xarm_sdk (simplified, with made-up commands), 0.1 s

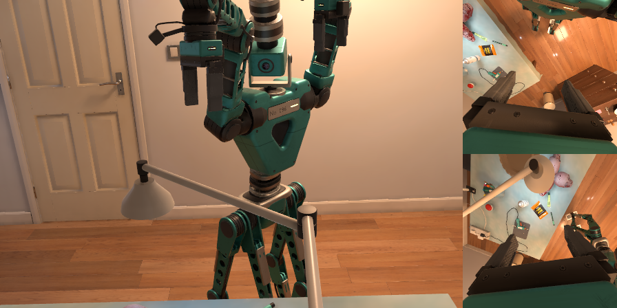R 331 -526 1391, 7 -10 -99, -97 21 -9, 94. L 283 -16 1437, 0 0 -100, 0 100 0, 94. Camera 1041 -1103 1633, -69 63 -37, 69 72 -5
right.set_servo_cartesian([330.7, -526.5, 1391.5, -174.6, -4.9, -102.9])
right.set_gripper_position(850)
left.set_servo_cartesian([283.3, -16.5, 1436.5, -179.9, 0.1, -179.9])
left.set_gripper_position(850)

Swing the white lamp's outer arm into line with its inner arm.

right.set_servo_cartesian([351.1, -561.6, 1379.4, -175.6, -8.7, -81.2])
left.set_servo_cartesian([283.3, -16.3, 1436.6, -179.9, 0.0, -179.9])
